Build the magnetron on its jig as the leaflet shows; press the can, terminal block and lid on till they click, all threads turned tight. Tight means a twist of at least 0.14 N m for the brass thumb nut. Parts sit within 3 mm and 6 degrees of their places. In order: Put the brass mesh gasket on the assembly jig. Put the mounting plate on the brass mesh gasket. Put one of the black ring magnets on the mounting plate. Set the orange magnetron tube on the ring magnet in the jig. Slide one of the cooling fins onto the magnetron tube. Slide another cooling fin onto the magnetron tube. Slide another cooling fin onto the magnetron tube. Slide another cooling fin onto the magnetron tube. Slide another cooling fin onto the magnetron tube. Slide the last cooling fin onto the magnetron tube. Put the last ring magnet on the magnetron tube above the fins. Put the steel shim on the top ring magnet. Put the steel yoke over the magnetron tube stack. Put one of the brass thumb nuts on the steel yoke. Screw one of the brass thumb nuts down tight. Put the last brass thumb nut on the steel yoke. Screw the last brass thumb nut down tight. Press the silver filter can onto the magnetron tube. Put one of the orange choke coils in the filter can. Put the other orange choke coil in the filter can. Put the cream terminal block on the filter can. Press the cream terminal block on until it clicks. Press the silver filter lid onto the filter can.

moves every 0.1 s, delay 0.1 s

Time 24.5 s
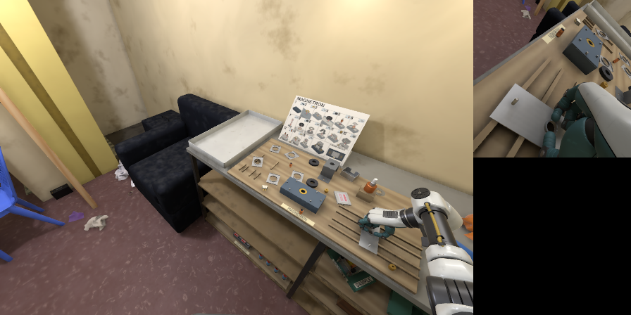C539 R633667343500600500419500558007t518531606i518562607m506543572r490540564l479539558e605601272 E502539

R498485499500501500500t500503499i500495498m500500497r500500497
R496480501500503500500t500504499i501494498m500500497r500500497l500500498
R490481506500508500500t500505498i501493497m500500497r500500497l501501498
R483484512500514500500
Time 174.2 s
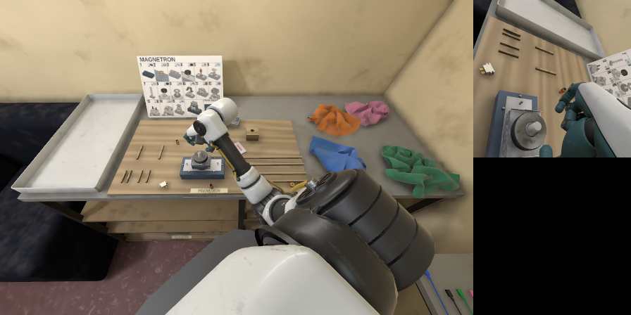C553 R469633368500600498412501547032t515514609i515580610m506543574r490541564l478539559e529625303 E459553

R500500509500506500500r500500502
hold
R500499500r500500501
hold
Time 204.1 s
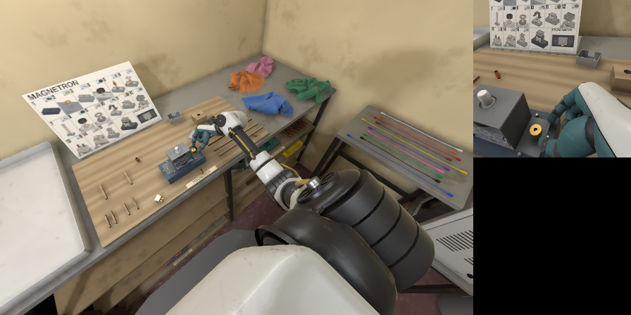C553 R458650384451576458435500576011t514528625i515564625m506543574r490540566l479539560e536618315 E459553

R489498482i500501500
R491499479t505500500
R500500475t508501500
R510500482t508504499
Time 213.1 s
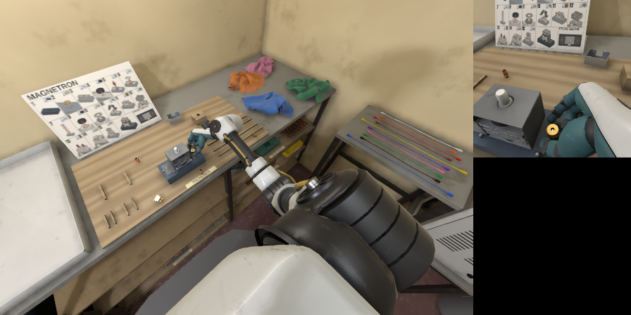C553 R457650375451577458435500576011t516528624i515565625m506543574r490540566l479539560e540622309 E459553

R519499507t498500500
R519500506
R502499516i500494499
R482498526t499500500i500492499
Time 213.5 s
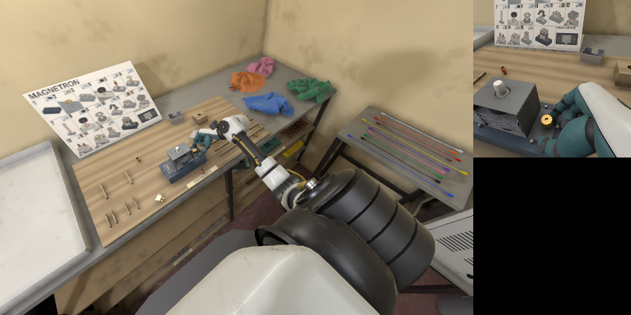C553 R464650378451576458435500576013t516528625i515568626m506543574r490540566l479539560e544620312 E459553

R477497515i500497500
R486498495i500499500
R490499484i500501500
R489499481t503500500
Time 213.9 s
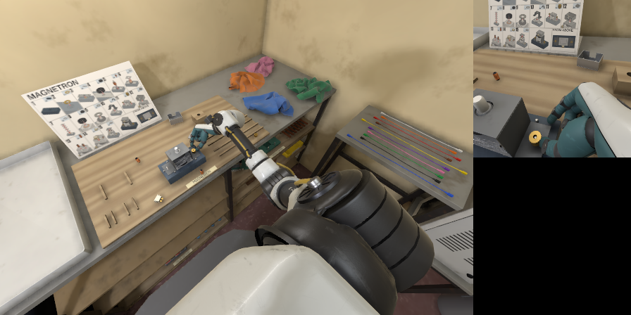C553 R457650382451577458435500576010t511529624i515564626m506543574r490540566l479539560e536619313 E459553

R496500476t507499501
R505502474t511499501
R512501487
R516499503t501501500
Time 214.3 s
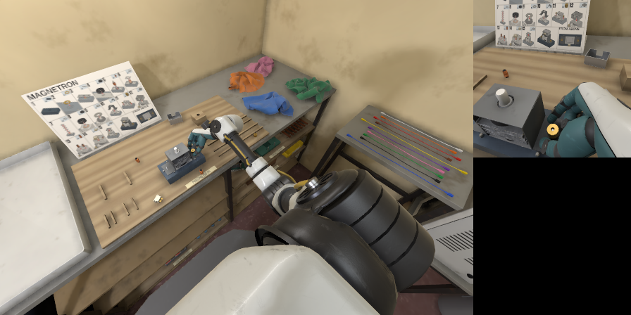C553 R457650375451577458435500576011t516528624i515565626m506543574r490540566l479539560e540622309 E459553

R519499507t498500500
R522499504
R517499499i500494499
Ri500492498
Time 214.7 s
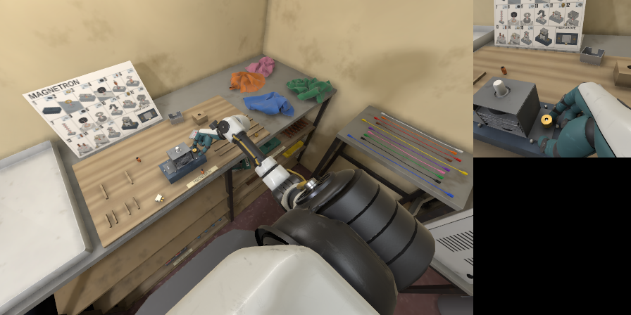C553 R465650377451576458435500576013t516528624i515569626m506543574r490540566l479539560e547620310 E459553

hold
Ri500492498
hold
R493499508i501492498
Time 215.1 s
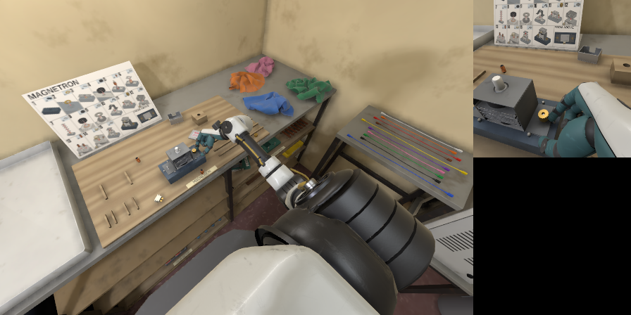C553 R465650377451576458435499576012t515528624i515568626m506543574r490540566l479539560e547620310 E459553

R479500524
R473498524500500499500i500499500
R481498505i499503501
R490499488i499504501
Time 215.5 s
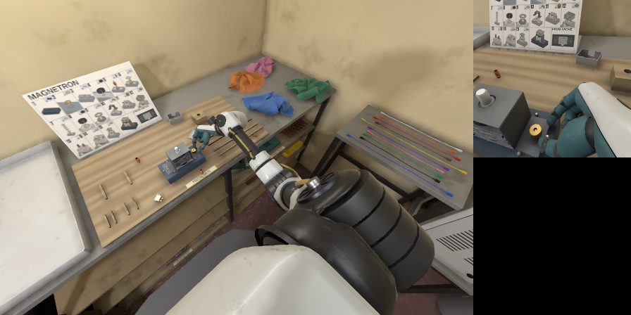C553 R458650384451576458435500576010t515528624i516561624m506543574r490540566l479539560e535618315 E459553

R488499482
R490500479i500502501
R500501473t508498502
R508502477499500501500t512499502
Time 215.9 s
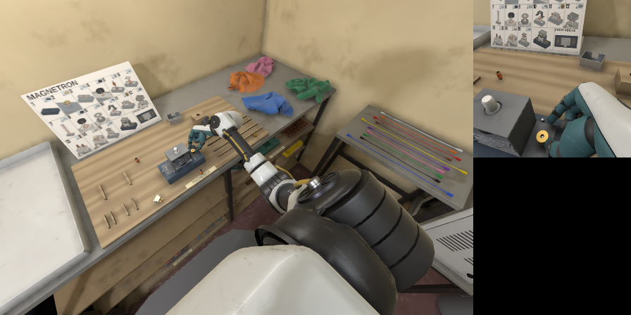C553 R455650379452577458435500576011t508528624i515565625m506543574r490540566l479539560e535621310 E459553

R513500495
R517498507t501500500
R521499505t498500499
R512500510t498500500
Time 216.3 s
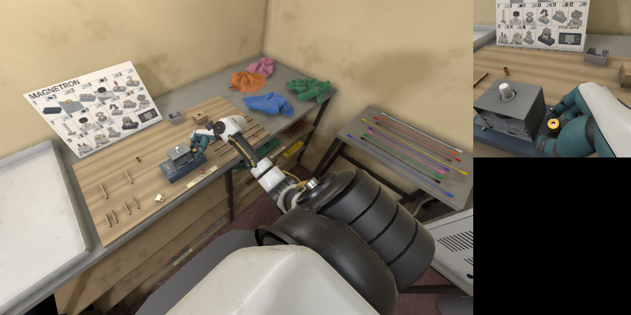C553 R461650377451576458435500576013t517528625i515570627m506543574r490540566l479539560e544620311 E459553

R491500523t498500500i500493498
R477498523i500494498
R481497504i499499500
R490499487
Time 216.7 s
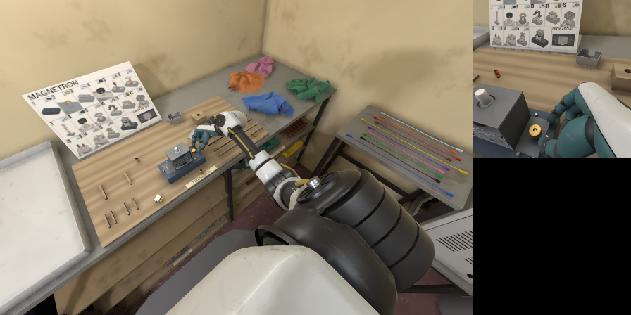C553 R457650384451576457435500576011t514528625i515564625m506543574r490540566l479539560e535618315 E459553

R489499482t502501500
R491500479
R500502473t509498501
R508503477t513499501
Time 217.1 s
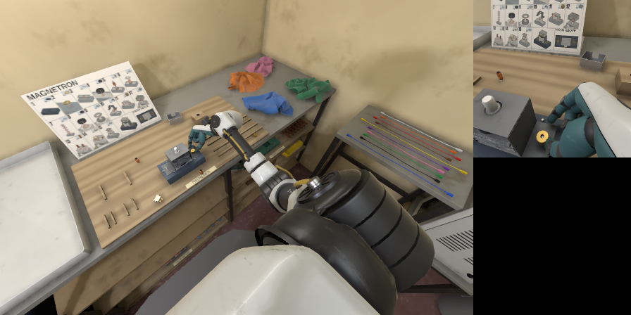C553 R455649379452577458434500575012t508528624i515565626m506543574r490540566l479539560e535621310 E459553

R514500495t506500500
R518498507t500501500
R521499506t497500500i500499499
R512500510
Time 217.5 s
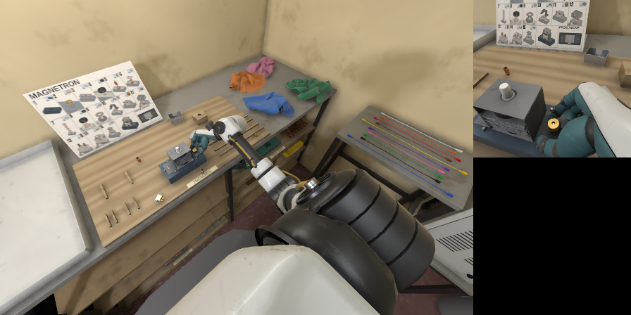C553 R461650377451576458435500576014t517528624i514570627m506543574r490540566l479539560e544620311 E459553

R490499523i501493498
R477498523i501495499
R481497504i500499500
R490499487
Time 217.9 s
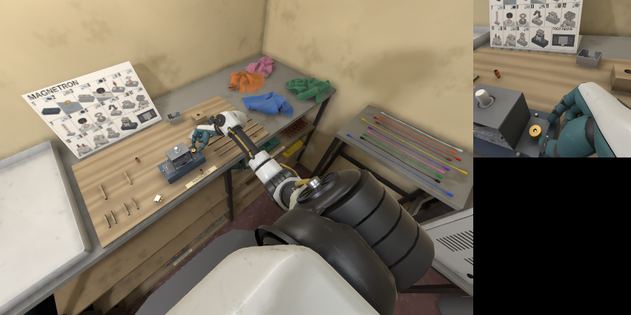C553 R457650384451576457435500576011t514528624i516564625m506543574r490540566l479539560e535618315 E459553

R489499482
R491500479t505500501
R500501474t509499501
R509502479t512502501
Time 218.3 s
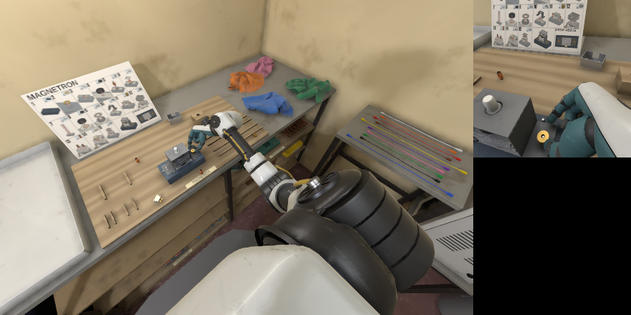C553 R455650378452577458434500575013t510526624i515565625m506543574r490540566l479539560e535621310 E459553

R515499496t503501500
R518498507t499501500
R521499505
R512500510t498500500
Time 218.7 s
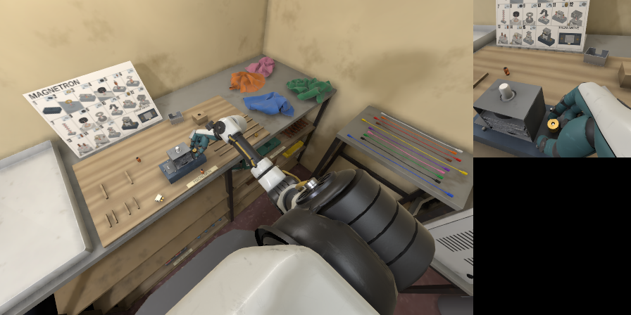C553 R461650377451576458435500576013t516528624i515570626m506543574r490540566l479539560e544620311 E459553

R491500523i500493499
R477497523i500496499
R481497504i500499500
R489499487
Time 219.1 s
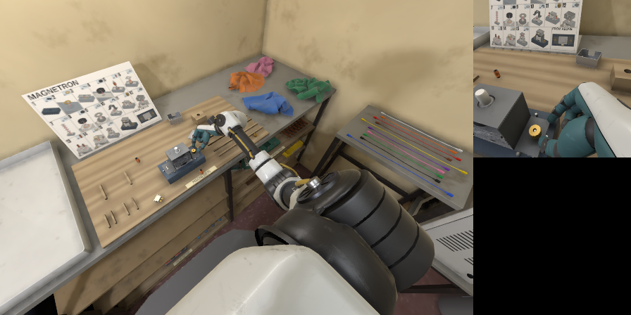C553 R458650384451576457435500576011t515528625i515565625m506543574r490540566l479539560e535618315 E459553

R489499482
R491500479
R500501474t509498501
R508502477t514496503
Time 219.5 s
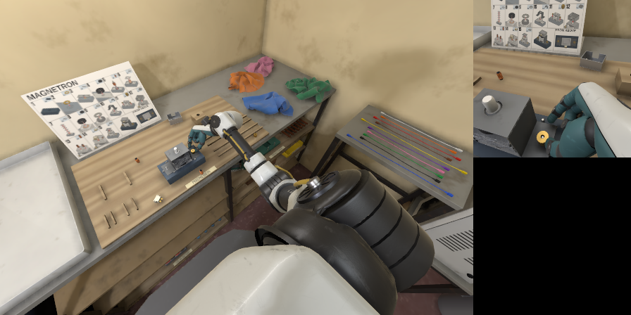C553 R455649379452577458434500576006t504533622i515565625m506543574r490540566l479539560e535621311 E459553

R512502490t515495503
R516499505t502499501
R521499505t498500500
R513500511t496501499
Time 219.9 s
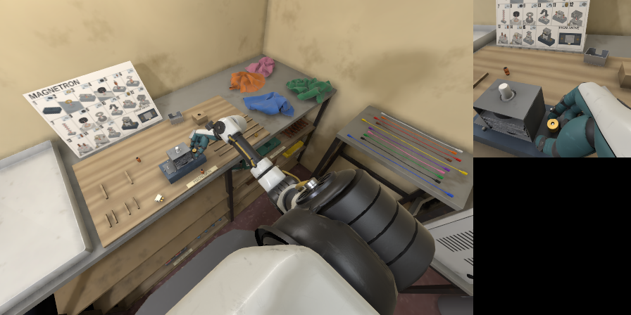C553 R461650377451576458435500576014t519527625i515570626m506543574r490540566l479539560e544620311 E459553

R492499524i500493498
R477497523i500495499
R480497504t499500500i500499500
R489499487
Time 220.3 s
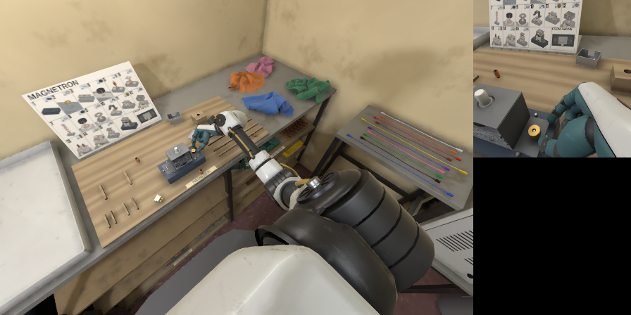C553 R457650384451576457435500576011t515528624i515564625m506543574r490540566l479539560e535618315 E459553

R489499482i500501500
R491500479t506499501
R501502473t510498502
R509503476t515496502
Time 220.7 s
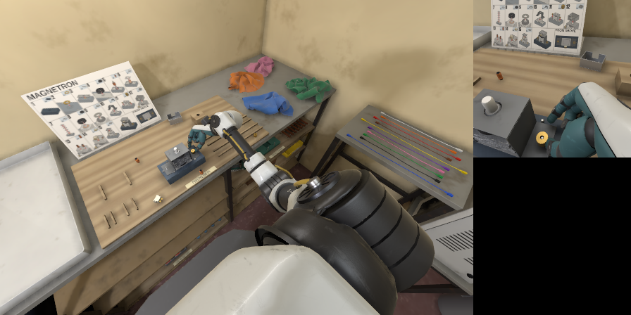C553 R455649379452577458434500575007t504532622i515565625m506543574r490540566l479539560e535621311 E459553

R511502491t514496502
R516498505t502499500
R521499505t497500500
R520500501i500496500
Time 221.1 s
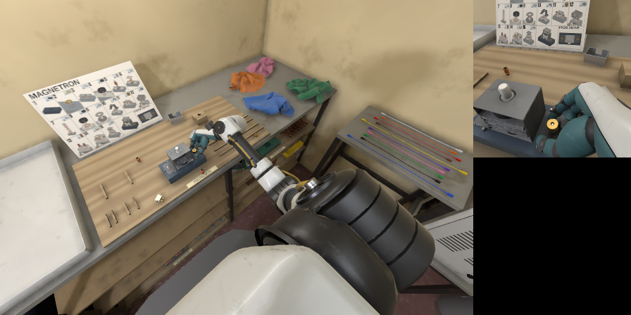C553 R461650377451577458435500576014t519528625i515570626m506543574r490540566l479539560e544620311 E459553

R513499498i500493499
Ri500494499
Ri500494499
Ri500493499
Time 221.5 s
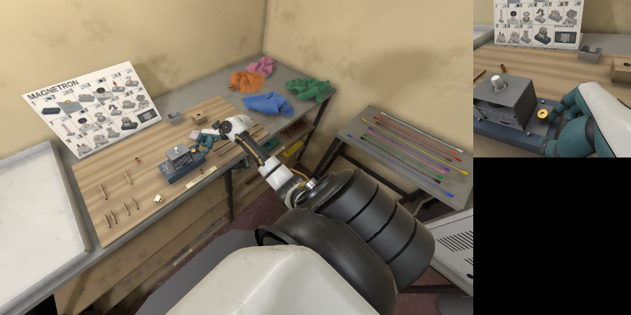C553 R464650377451576458435500576013t515528625i515568626m506543574r490540566l479539560e546620310 E459553

R498499502i500493499
R486499516i500493498
R475499527
R477498516i500500499
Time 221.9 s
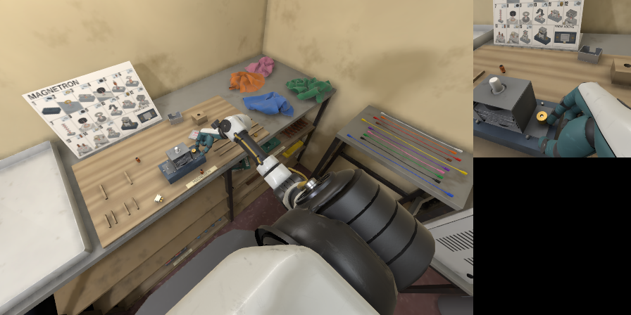C553 R461650381451576458435500576010t515528625i516561625m506543574r490540566l479539560e538618315 E459553

R487498495i500504501
R490498483
R487499480t503501500i499504501
R494501476t507499501
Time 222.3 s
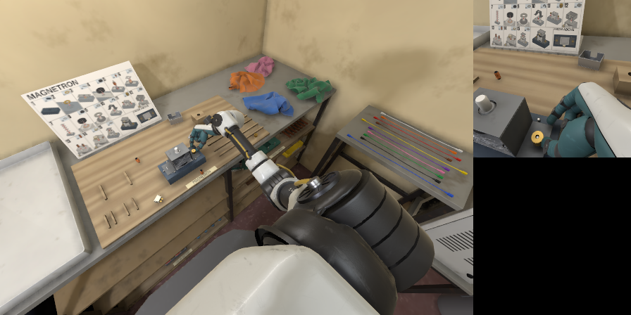C553 R456649381452577458435500576009t507530623i516564625m506543574r490540566l479539560e534619313 E459553

R504502473t512498502
R510503483t516496503
R514500500t505499501
R519498507t499499500
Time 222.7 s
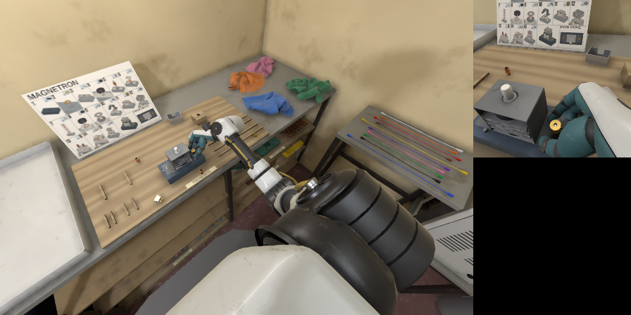C553 R458650375452577458435500576012t518528625i515566626m506543574r490540566l479539560e541621310 E459553

R519499506
R502500517t497500500i500494499
R482498526i501493499
R477497515
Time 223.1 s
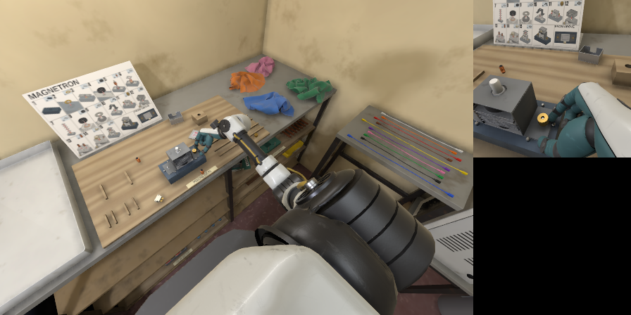C553 R461651381451576458435500576012t515528625i515566625m506543574r490540566l479539560e538618314 E459553

R486498495i500499500
R490499483
R488499480t503501500i499501500
R495501476t508499500i500501500
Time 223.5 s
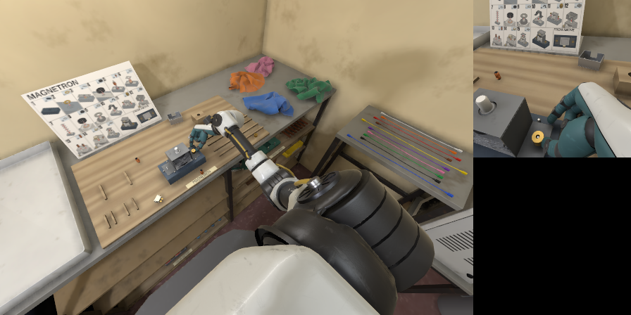C553 R456649381452577458435500576009t507530623i515565625m506543574r490540566l479539560e534619313 E459553

R505502473t512498501
R510503484t515497502
R515499502t503499501
R519498508t498500500
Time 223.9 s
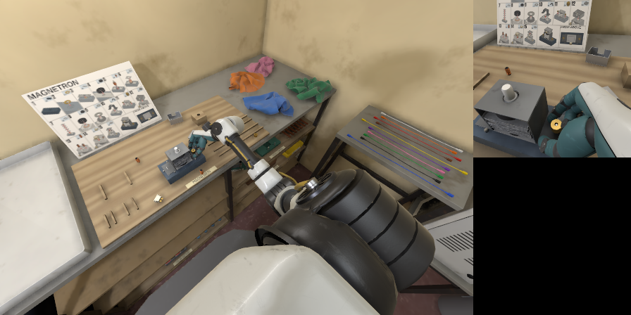C553 R458650375452577458435500576012t518528624i516567626m506543574r490540566l479539560e541621310 E459553

R519499506
R502500516i500494499
R482498526i500493499
R477497515
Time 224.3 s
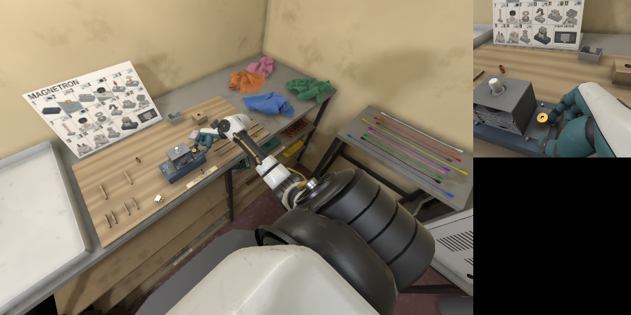C553 R461650381451576458435500576011t515528624i515566626m506543574r490540566l479539560e538618314 E459553

R486498495i499500500
R490499483i500501500
R488499481
R495500476t507498502
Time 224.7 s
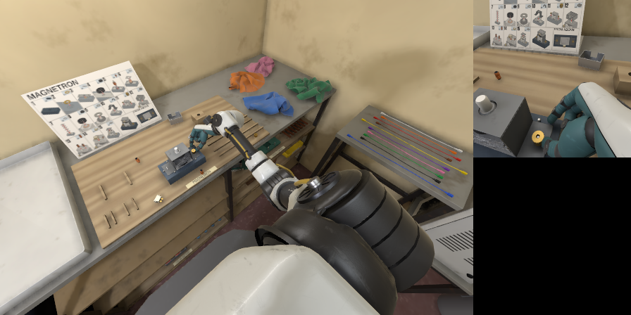C553 R456649381452577458435500576009t507530623i515565625m506543574r490540566l479539560e534619313 E459553

R505502473t513497502
R511503483t516497503
R515499502t504500500
R519498507t498500500
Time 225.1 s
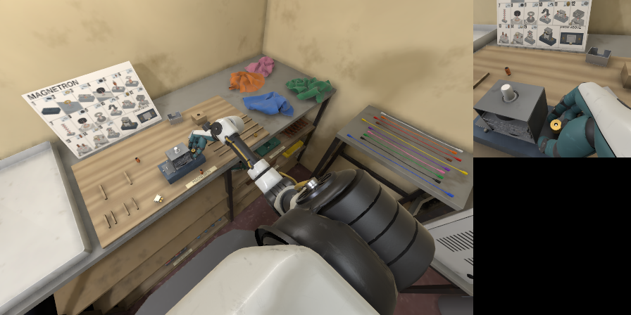C553 R458650375452577458435500576012t519528625i516566626m506543574r490540566l479539560e541621310 E459553

R519499506
R502500516i499494499
R482499527i500492499
R477497515
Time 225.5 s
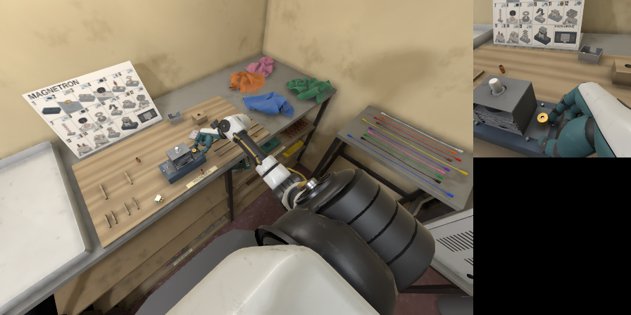C553 R461650381451576458435500576011t516528625i515566626m506543574r490540566l479539560e538618314 E459553

R486498494i500499500
R491499483i500501500
R488499481
R495501476t507498501
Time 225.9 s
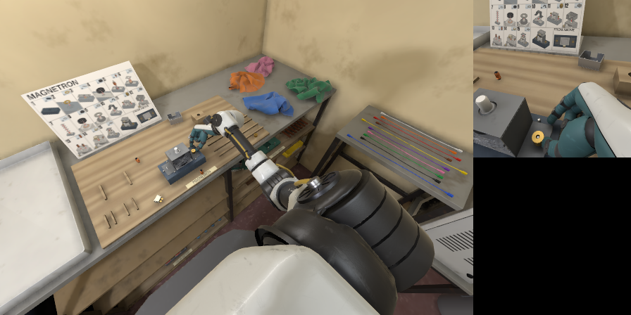C553 R456649381452577458435500576008t507530623i515564625m506543574r490540566l479539560e534619313 E459553

R505502473t512497502i500501500
R511503483t516497502
R515499501t505499500
R519498507t499500500
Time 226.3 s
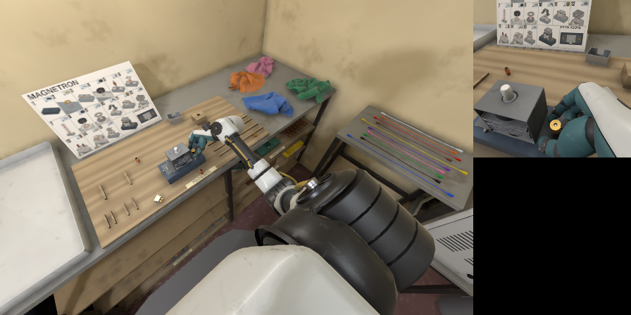C553 R458650375452577458435500576012t518528625i515566626m506543574r490540566l479539560e541621310 E459553

R519499506t496501500
R502500516i500494499
R482499526i500493499
R477497515
